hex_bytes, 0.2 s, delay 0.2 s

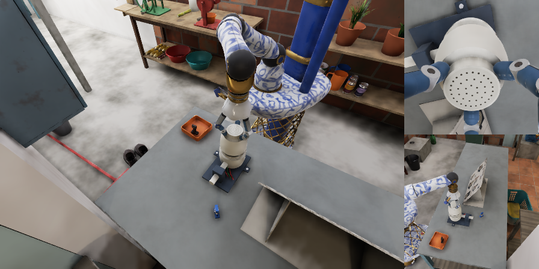R 86 523 463, 1 100 1, 99 -1 15, 51, tips 0 -33 146, 29 17 146, -29 17 146. Camera 716, -4 76 65, 100 5 0

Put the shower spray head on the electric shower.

80280184D800800800BF2800800800800800800800800800
